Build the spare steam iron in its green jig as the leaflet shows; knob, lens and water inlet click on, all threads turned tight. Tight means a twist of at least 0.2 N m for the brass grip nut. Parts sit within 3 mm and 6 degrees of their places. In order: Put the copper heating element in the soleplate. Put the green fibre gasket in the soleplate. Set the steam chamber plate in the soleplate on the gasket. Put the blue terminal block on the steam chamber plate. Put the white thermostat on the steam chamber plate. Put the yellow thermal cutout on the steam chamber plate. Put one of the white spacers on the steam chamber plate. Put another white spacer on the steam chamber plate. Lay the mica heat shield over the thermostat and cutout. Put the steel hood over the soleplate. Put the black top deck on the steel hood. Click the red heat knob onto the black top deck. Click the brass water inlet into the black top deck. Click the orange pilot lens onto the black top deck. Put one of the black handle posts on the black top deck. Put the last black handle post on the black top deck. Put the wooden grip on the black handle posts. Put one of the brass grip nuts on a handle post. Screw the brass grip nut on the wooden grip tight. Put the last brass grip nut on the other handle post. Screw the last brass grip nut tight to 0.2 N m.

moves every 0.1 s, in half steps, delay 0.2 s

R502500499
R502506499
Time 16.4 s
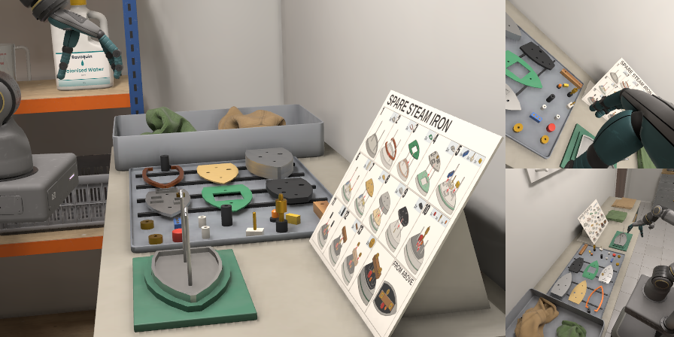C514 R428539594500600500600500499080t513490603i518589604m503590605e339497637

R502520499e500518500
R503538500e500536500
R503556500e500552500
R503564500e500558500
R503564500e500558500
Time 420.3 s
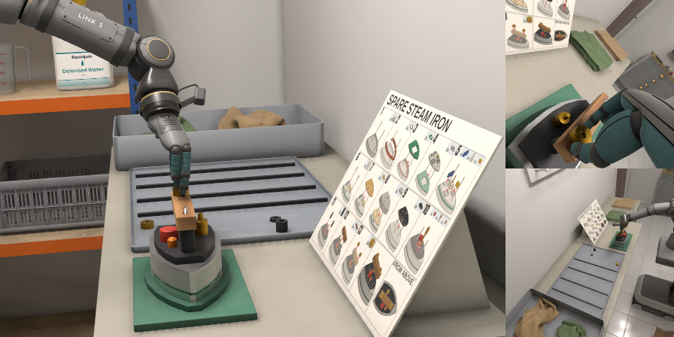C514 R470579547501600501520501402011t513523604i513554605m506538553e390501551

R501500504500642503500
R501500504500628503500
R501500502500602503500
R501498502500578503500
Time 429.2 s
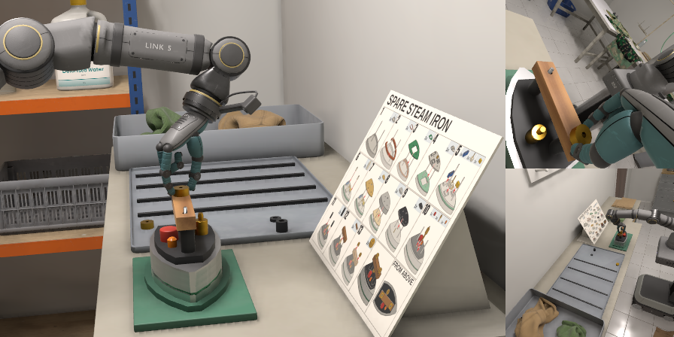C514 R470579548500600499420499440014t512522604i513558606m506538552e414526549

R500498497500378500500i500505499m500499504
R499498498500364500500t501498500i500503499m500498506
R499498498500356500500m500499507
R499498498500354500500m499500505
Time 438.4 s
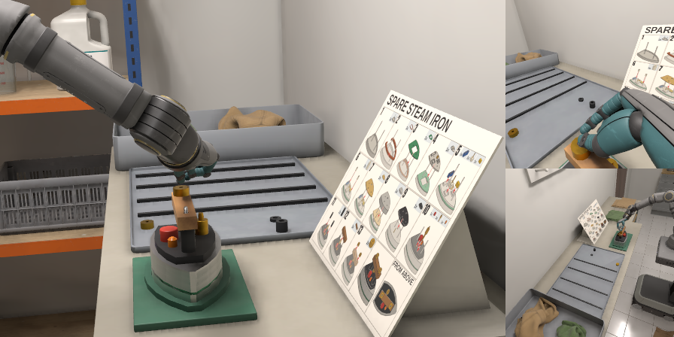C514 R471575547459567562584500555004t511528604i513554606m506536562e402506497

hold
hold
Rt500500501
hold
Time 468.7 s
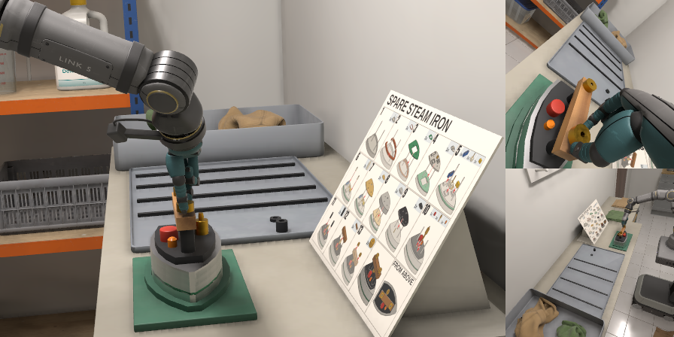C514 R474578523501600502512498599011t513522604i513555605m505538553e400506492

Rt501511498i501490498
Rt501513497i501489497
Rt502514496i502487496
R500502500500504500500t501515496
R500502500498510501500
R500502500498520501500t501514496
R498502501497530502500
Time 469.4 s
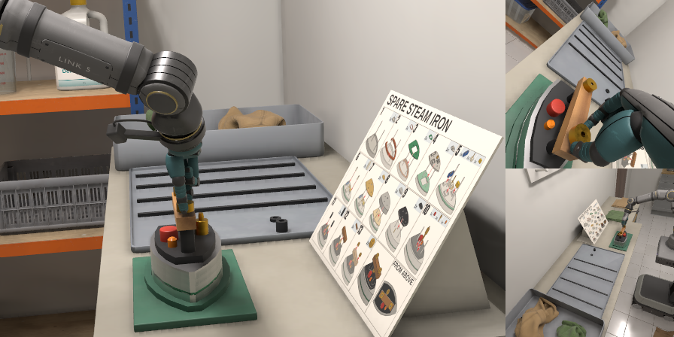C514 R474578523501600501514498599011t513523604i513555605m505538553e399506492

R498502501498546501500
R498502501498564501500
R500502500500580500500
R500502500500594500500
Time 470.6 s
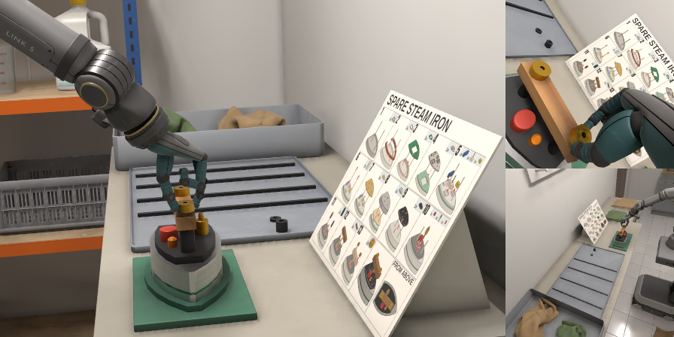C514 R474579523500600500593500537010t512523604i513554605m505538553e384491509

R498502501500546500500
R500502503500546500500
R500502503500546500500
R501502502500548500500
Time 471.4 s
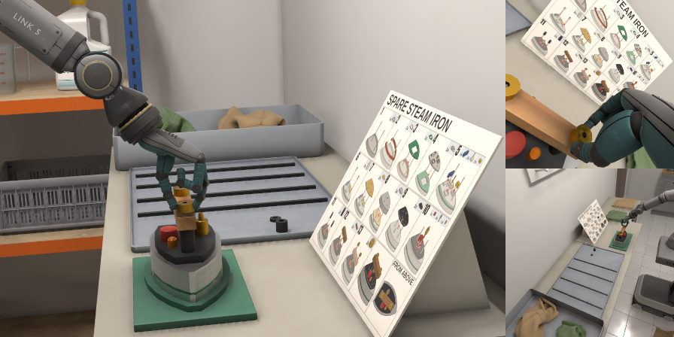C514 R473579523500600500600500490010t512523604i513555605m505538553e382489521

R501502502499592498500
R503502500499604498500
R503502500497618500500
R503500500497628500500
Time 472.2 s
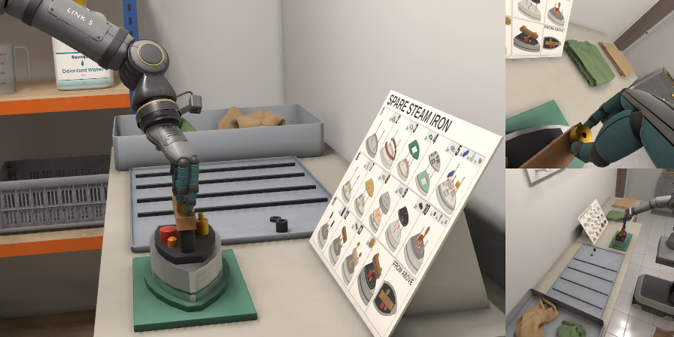C514 R473579523500600500525500403010t513523604i513555605m505538553e393498541

R501502502501642502500
R501502502501642502500
R501502502501636502500
R501502502501622502500
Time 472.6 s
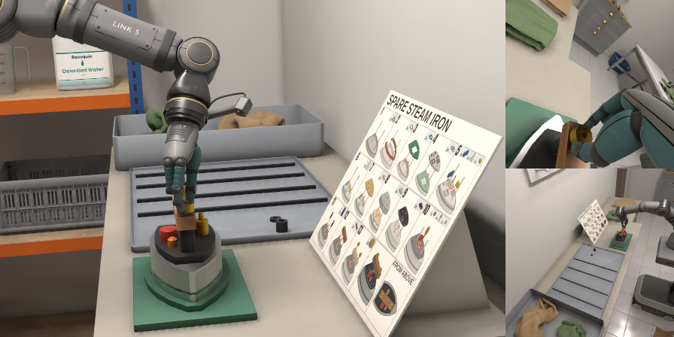C514 R473579523501600500459500409010t513523604i513555605m505538553e404508545

R501502502501600502500
R502502499501576502500
R502502499501550502500
R502502499501528502500
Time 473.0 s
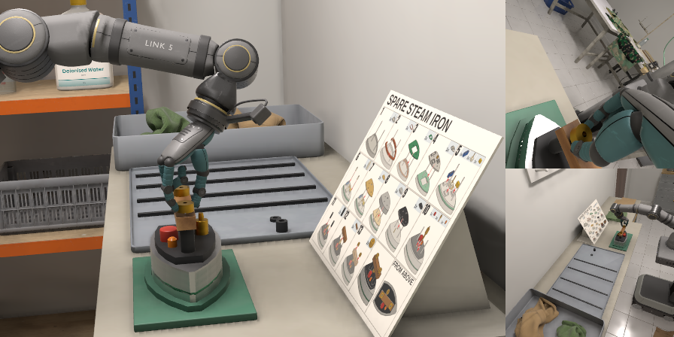C514 R473579523501600500410500456010t514524604i513555605m505538553e418524538

hold
hold
R502500499500502500500
hold
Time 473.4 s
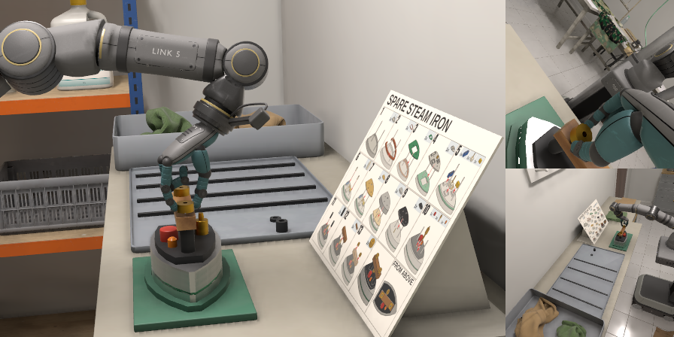C514 R473579523500600500406500467010t514524604i513555605m505538553e420526535

hold
R502502499500494500500t501509498i501490498
R502500499500488500500t500503499i500497499
R500500500500476500500t500499500i500501500
R500500500500462500500t500499500i500501500
R500498500499442498500t500498500i500501500
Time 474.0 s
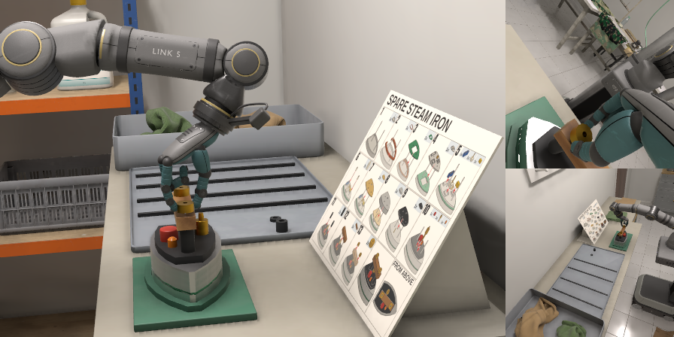C514 R473579523500600500407500464011t513523604i512556605m505538553e419526536

R500498500499422498500t500498500i500502500
R500498500499398498500t500496500i500504500
R499498498500378500500
R499498498500366500500m500500501
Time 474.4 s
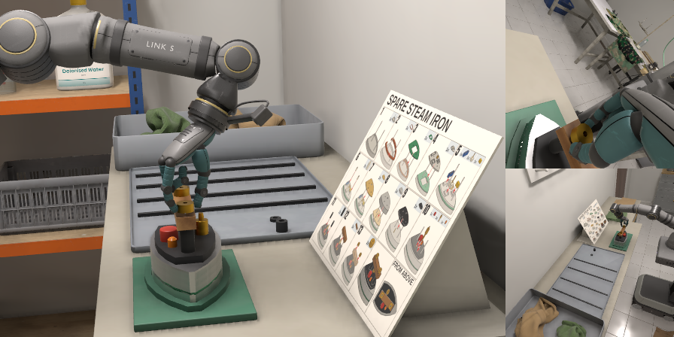C514 R474579523500600500419500442014t513521604i512559605m505538553e416521540

R499498498500358500500t500498500m500499504
R500500500500356500500m500500505
R500500500498356501500m500500505
R498500501498356501500m500500505
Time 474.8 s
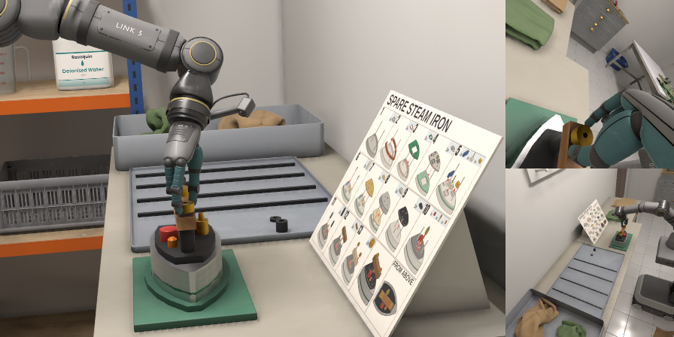C514 R474579523501600500474501403019t513518604i512562605m505537554e403508545

R498500501500356500500m500499504
R498502501500356500500t499499500m500500502
R498502501502360499500m500500502
R498500501502376499500
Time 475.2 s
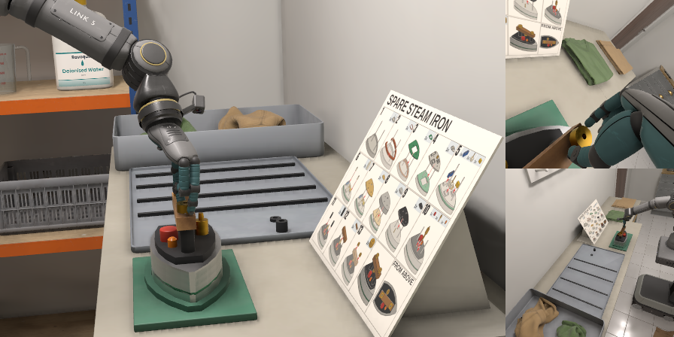C514 R474579523499600500558500419019t513517604i512562605m505537561e386493536

R500498500500396497500
R502496499500412497500
R503498498500418497500
R505498496499420498500
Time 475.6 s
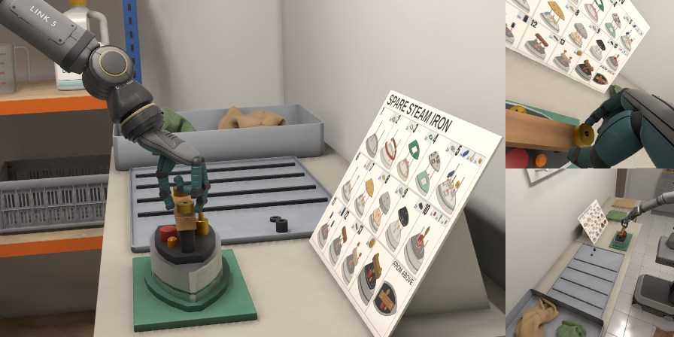C514 R473579524499600500594501467020t513517604i512562605m506537562e382490527

R505498496499420498500
R503496498499418498500
R504496499502404499500
R503496500502384499500
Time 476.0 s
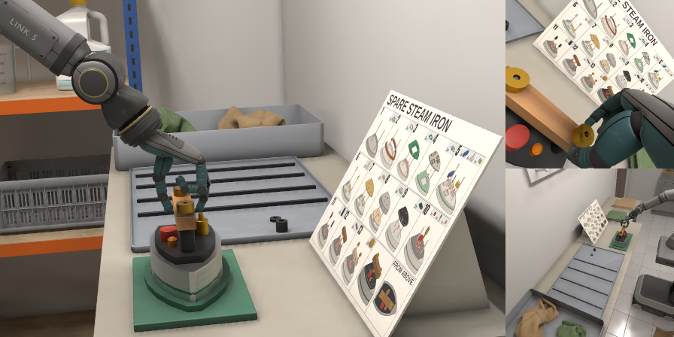C514 R473579523499600499599501515020t512517604i512562605m506537562e383490515

R506496501504368499500
R503496500503358498500
R502496499503356498500
R500498497502356499500
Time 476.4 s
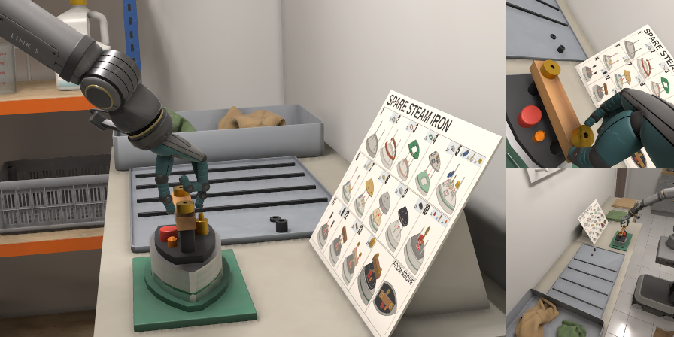C514 R474579524499600499572501569020t512517604i512562605m506537562e390495502

R500500497500358500500
R499502496498358501500
R498502497498370501500
R498502497500384503500
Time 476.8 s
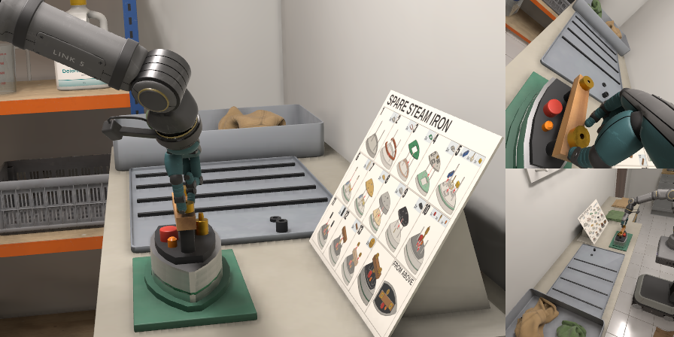C514 R474578524501600500511500599020t512517604i512562605m506537562e400505495

R499502498500410503500
R500500500500432503500
R500500500498458501500
hold
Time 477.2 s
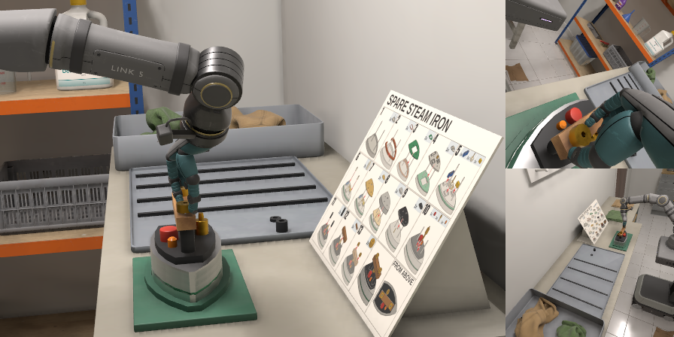C514 R474579523500600500443500582020t512517604i512562605m506537562e415520499

hold
R499498498500498500500
hold
R500498500
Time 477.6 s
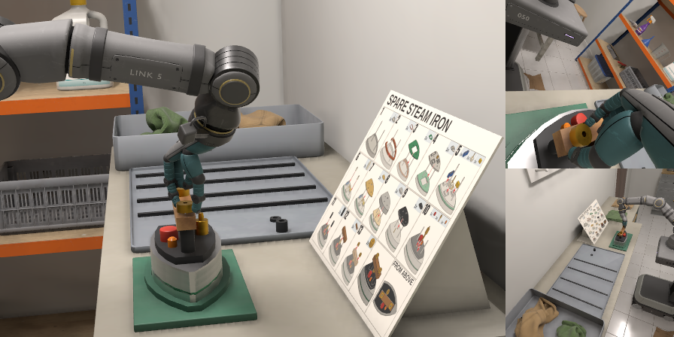C514 R474579523500600500433500574020t512517604i512562605m506537562e416522501

Rt500504500i500495500
Ri500494500
R500500500t500504501i500494500
Rt500503501i500494500
Rt500504500i500499500
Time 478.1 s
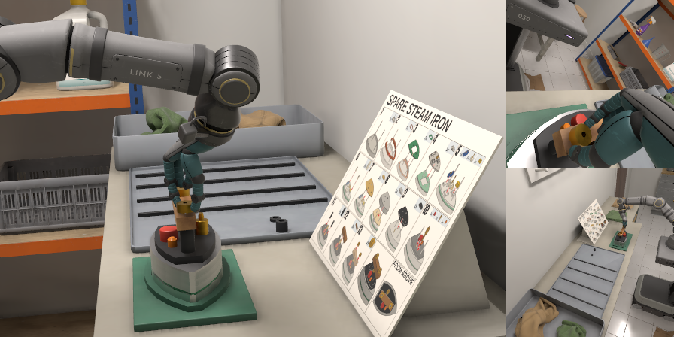C514 R474579523500600500433500574015t513520604i512558606m506537562e416522501

Rt500506500
Rt500505498i501493498
Rt501509497i502487496m500500497
Rt502513496i503483495
hold
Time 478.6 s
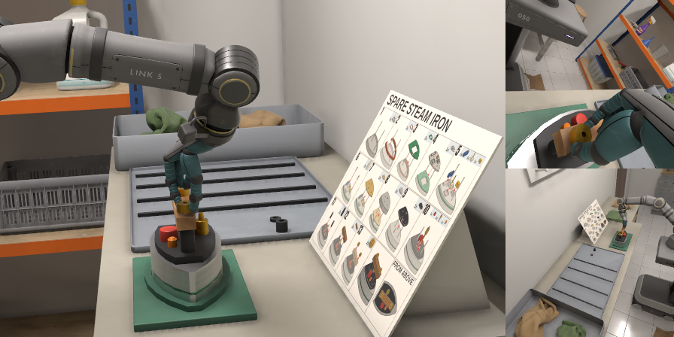C514 R474579523500600500433500574011t512523604i512556605m506537562e416522501

Rm500500497
hold
Rm500500497
R500500497500506500500
R500500497500514500500m500500497
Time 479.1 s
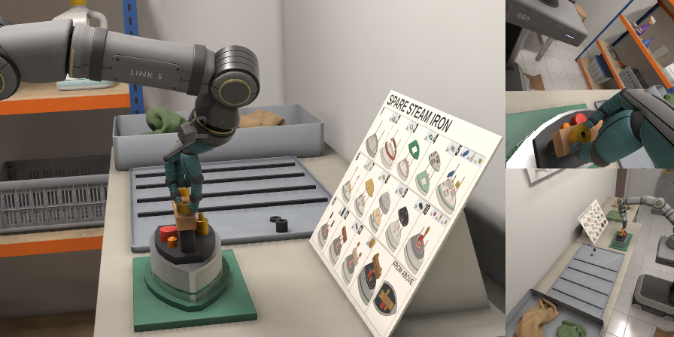C514 R474579524500600500433500574011t513523604i513555605m506537558e416522501

R500500497500524500500
R499498496500538500500
R500498497500558500500m500501498
R500500497500582500500
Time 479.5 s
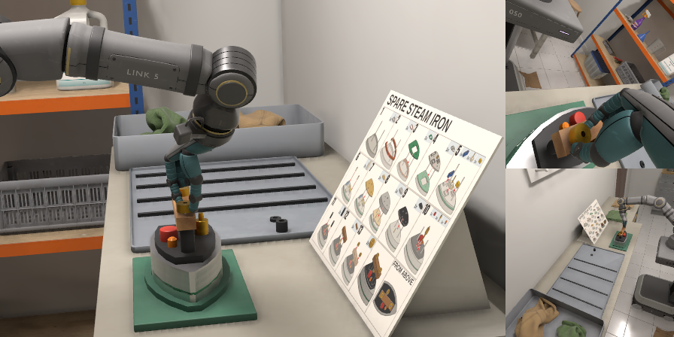C514 R474579524500600500441500581010t512523604i513554605m506537554e415520499

R499500498500608500500
R498498497500628500500
R498498497500640500500
R496500498502642499500t504514496i501487496
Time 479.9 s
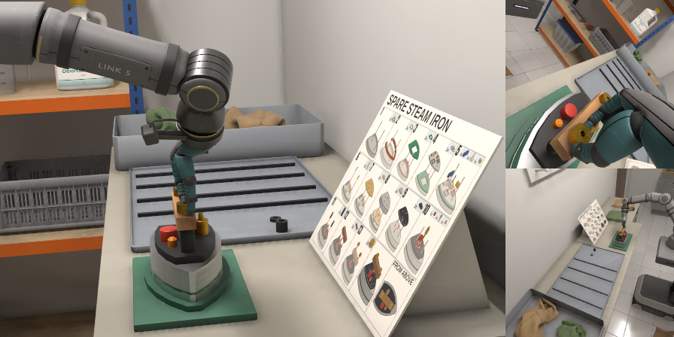C514 R474579524500600500478500598010t511523604i513554605m506538553e409514496

R496500498502636499500
R496500498502626499500
R496500498501610502500
R497500500501592502500
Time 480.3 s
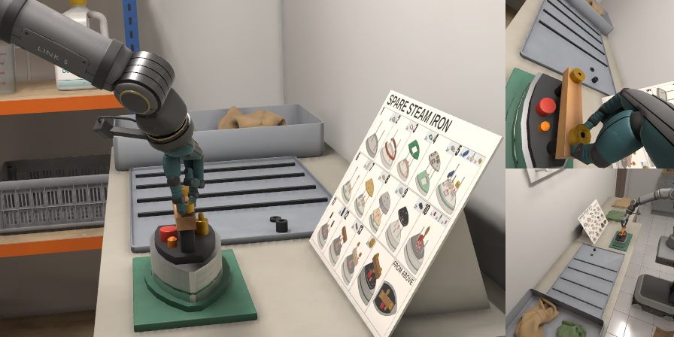C514 R474579523501600500557500582011t511522604i513553605m506538553e391497500

R496500501501576502500
R497500502502564499500t506514496
R497500502500556500500
R497500502500550500500
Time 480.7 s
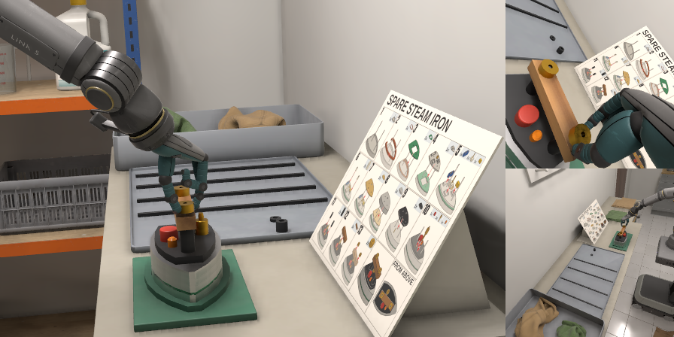C514 R474579523500600500588500548010t511523604i513554605m506538553e385492508

R498500504500546500500
R498500504500546500500
R498500504500546500500
R498500504500546500500
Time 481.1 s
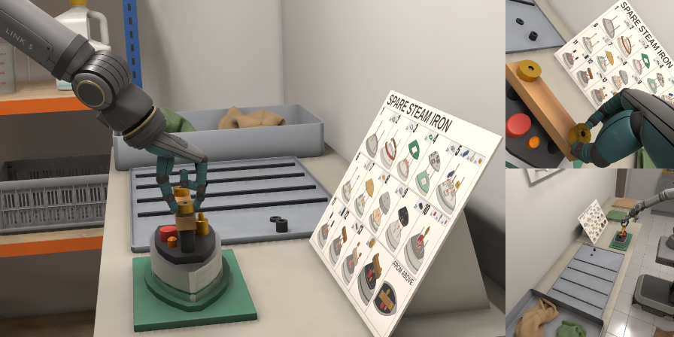C514 R474579522500600500597500524010t512523604i513554605m506538553e383490514

R499500506500548500500
R499500506500552500500
R499500506502558499500
R499500506502566499500
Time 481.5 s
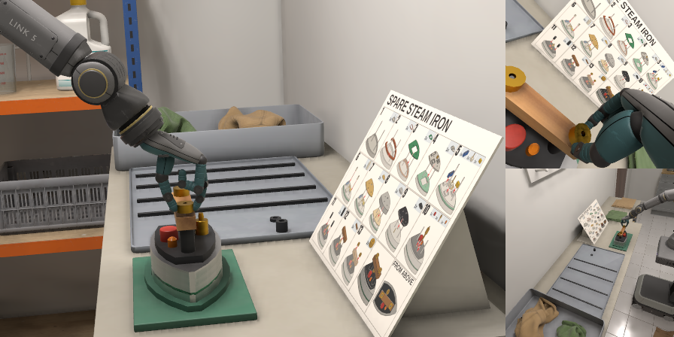C514 R474579522500600500600500498010t512523604i513554605m506538553e382489520

R499500506500576500500
R502498506500586500500
R502498506499600498500e523518558
R502498506499614498500
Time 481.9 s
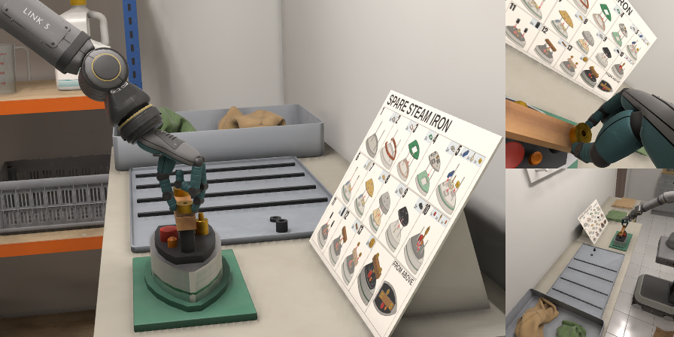C514 R473579522499600501594501466010t512524604i512555605m506538553e382489527

R504500505497628500500
R504500505497638500500
R504500505499644498500
R504500505499646498500
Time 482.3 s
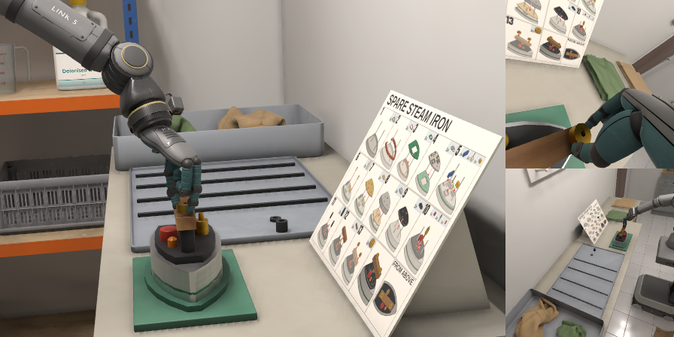C514 R473579523500600501549501413010t512523604i513554605m506538553e389495539

R504500505500646500500
R502500503500646500500
R504500502501646502500t506513497i502487496
R504500502501640502500
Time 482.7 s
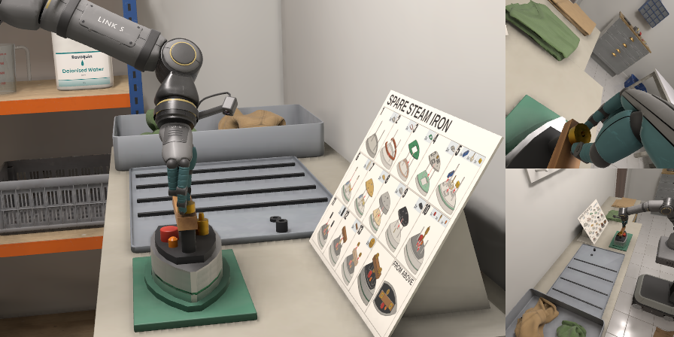C514 R473579523501600500473500404010t512523604i513554605m506538553e403508546

R503500500501628502500
R503500498501608502500
R503500498501582502500
R502500496501558502500
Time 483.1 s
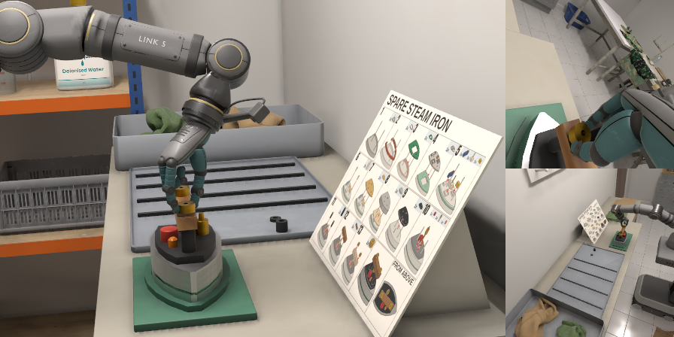C514 R473579524501600500420501439010t513524604i512555606m506538553e414519542

hold
R502500496500516500500
hold
hold
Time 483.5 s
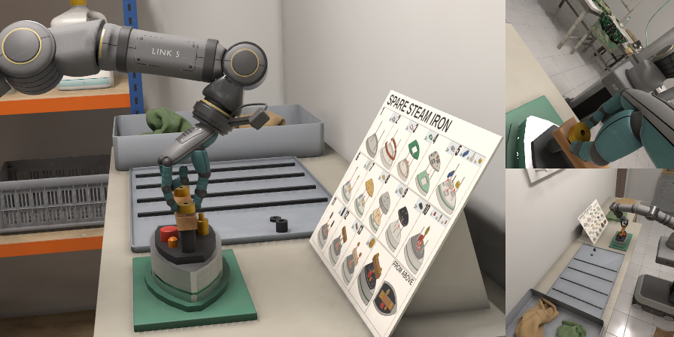C514 R473579524500600500406500467010t514524604i512555605m506538553e419526536

hold
R500500497
hold
hold
hold
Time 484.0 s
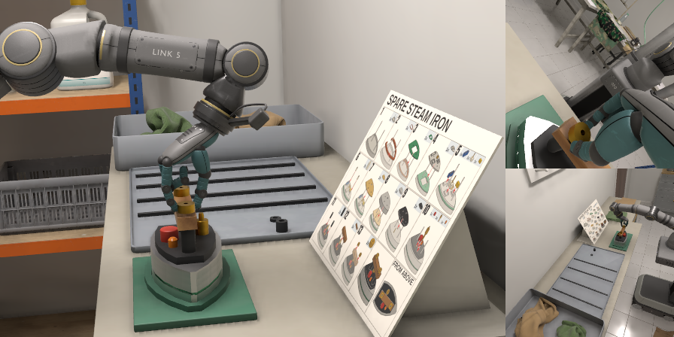C514 R473579524500600500405500468010t514524604i512555605m506538553e419526536

Rt502512497
R502498496500494500500t501506499i501493499
R502498493500488500500t500499500i500501500
R501498494500476500500
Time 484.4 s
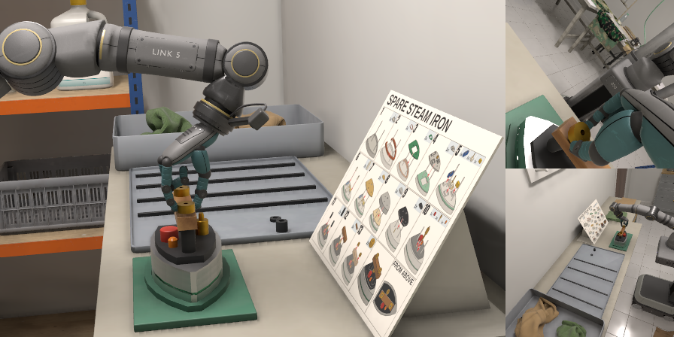C514 R473579524500600500405500468010t514523604i512555606m506538553e419526536

R501500494500464500500t500498500i500501500
R500498497500444500500i500501500
R502500499500422500500t501497500i501502500
R500498500499398498500t500495500i501505499m500499504
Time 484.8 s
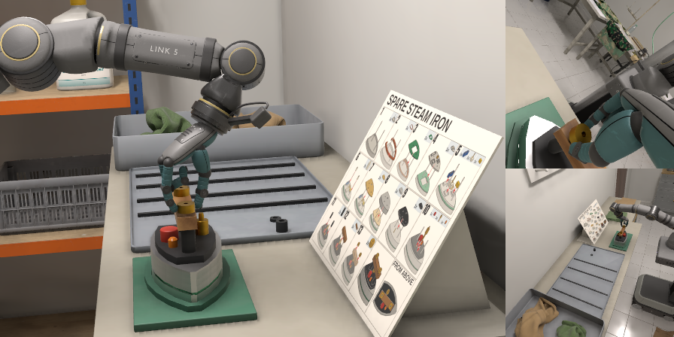C514 R474579523500600500412500452014t514521605i512558606m506538553e417524539

R499498498499378498500t499496500m500498506
R499498498499364498500t499498500i500502500m500499506
R499498498498358501500m500500505
R497498500498356501500t499500500m500500504
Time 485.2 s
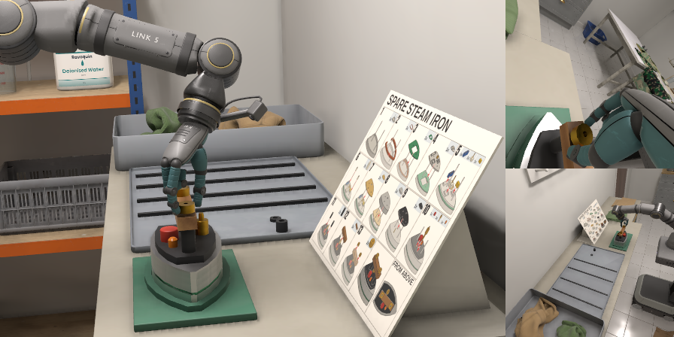C514 R474579523501600500446501416019t514517605i513562605m506536557e411516544

R498500501498356501500
R498500501500356500500
R498502501500356500500
R498500501502356499500
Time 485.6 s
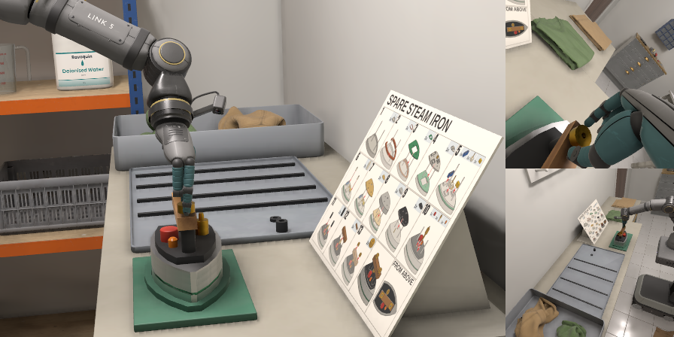C514 R474579523500600500531500405019t513517605i513562606m506536562e392498542

R500502503502360499500
R500500503502376499500
R500498500500394497500
R502496499500410497500
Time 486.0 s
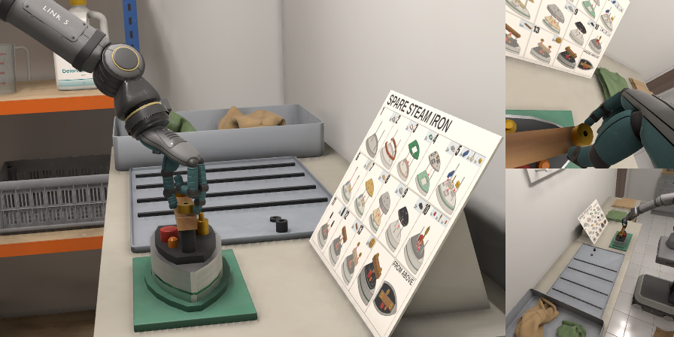C514 R473579523499600501588501453019t513517605i513562606m506536562e383490531

R502496496499418498500
R503496495499422498500
R505498496499422498500
R503498498500420497500
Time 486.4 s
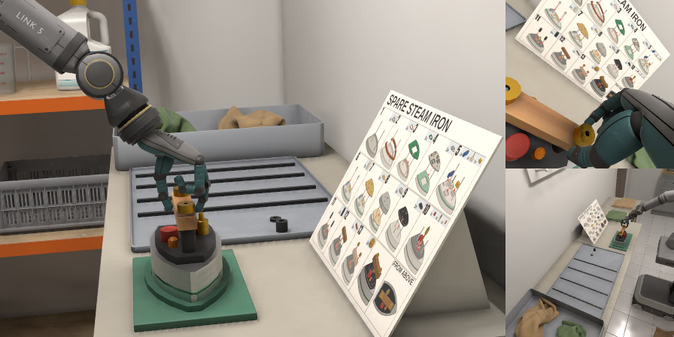C514 R473579523499600500600501493019t513517605i513562606m506536562e382489523

R504498499502406499500
R503496500502386499500
R506494501503370498500
R504496499503360498500
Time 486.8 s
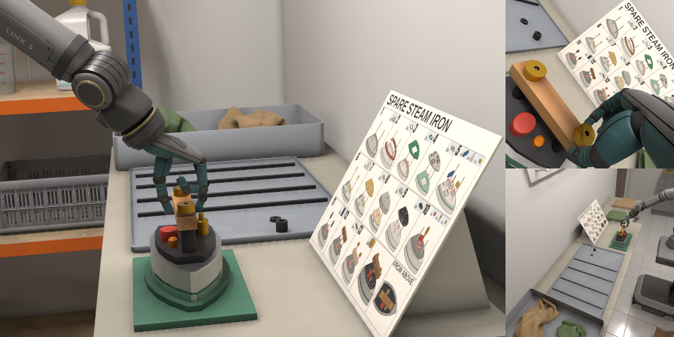C514 R473579523499600499589502545019t513517605i513562606m506536562e385491509

R503498498503356498500
R500500497502356499500
R500500497500356500500
R499502498498356501500
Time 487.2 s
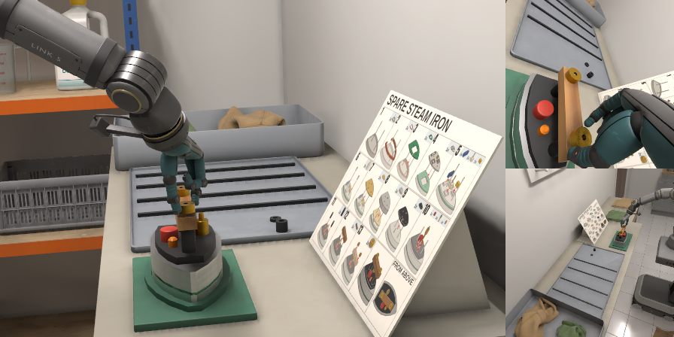C514 R474579524501600500542500591019t513517605i513562606m506536562e393498500

R498502497498368501500
R498502497498382501500
R499500498500406503500
R500500500500430503500
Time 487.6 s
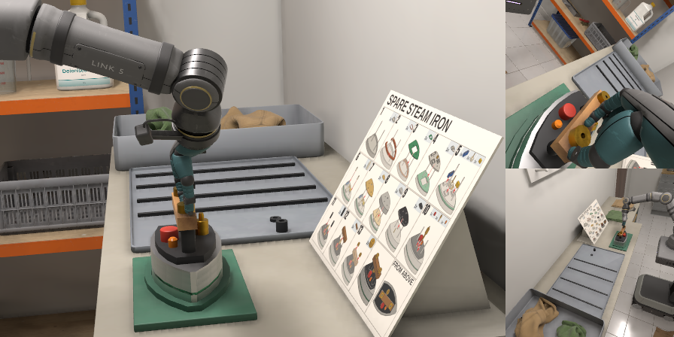C514 R474579523501600500467500595019t513517605i513562606m506536562e407512496

R500500500498456501500
R499498498500476500500
R499498498
hold
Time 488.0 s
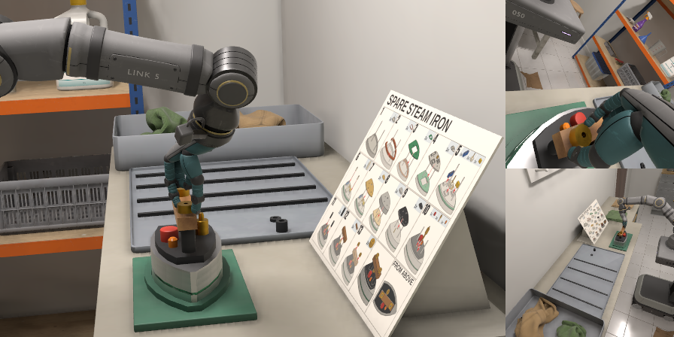C514 R474579523500600500433500575019t513517605i513562606m506536562e416522501

hold
R500500500t500502500i500498500
Rt500505500i500494500
Rt500505500
R500500500500502500500t500505500i500494500
R500500500500506500500t500505500i500494500
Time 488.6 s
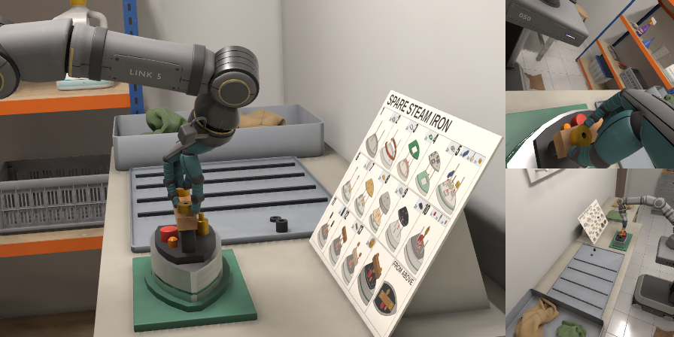C514 R474579523500600500432500574016t513519605i513559606m506536562e416522501

R500500500500512500500t500501500i500498500
R500500500500522500500t500506498i501494498
R500500500500532500500t501511497i502489496m500500498
R500500500500552500500t501514496i502486495m500500497
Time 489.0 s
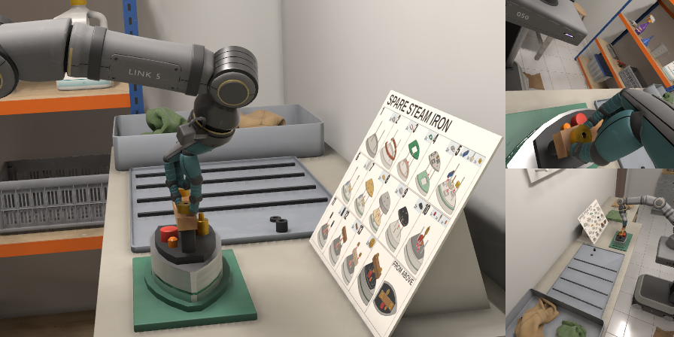C514 R474579523500600500435500576012t513521605i513555606m506536562e416521500

R500498500500572500500t502514496
R500498500500600500500m500500497
R500498500500622500500
R500498500500636500500m500500497
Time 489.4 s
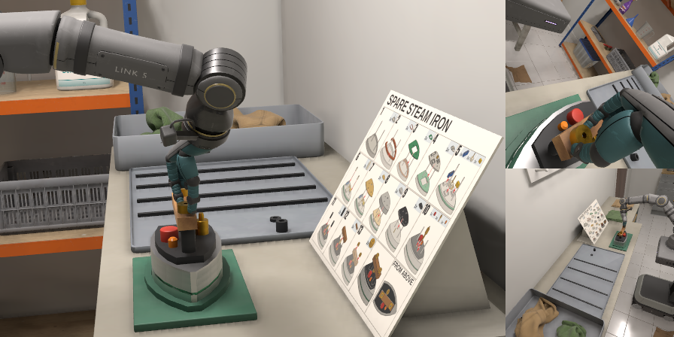C514 R474579523500600500454500589010t512522604i513554605m506536560e412517498

R499498498502642499500
R499500498502636499500
R498500497502628499500t503515496m500500497
R499500498500610500500
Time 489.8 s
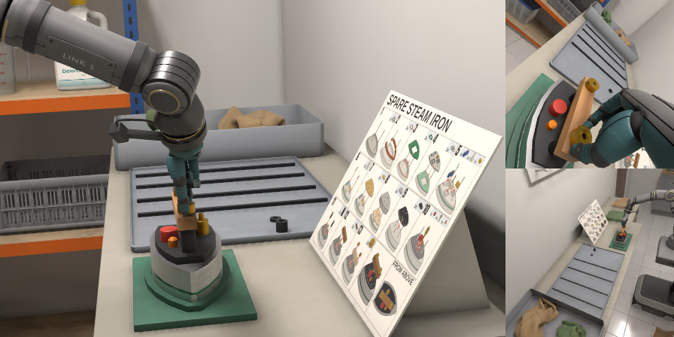C514 R474579524500600499530500595010t511522604i513553605m506536556e395500498

R499498498500596500500
R499498498500578500500
R499498498502566499500t505513497m500501499
R500498500500554500500
